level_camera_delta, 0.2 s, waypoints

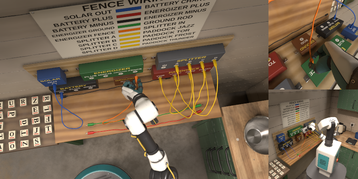R 7 1045 332, 22 42 88, -87 49 -1, 2, tips 15 35 124, 16 58 126, 7 45 62, -11 43 56, -22 42 51. Base. Camera 1293, 0 96 27, 100 0 0

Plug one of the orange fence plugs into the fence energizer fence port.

R501500502493498498498t500509497i501491497m500500501r500500500l501499501
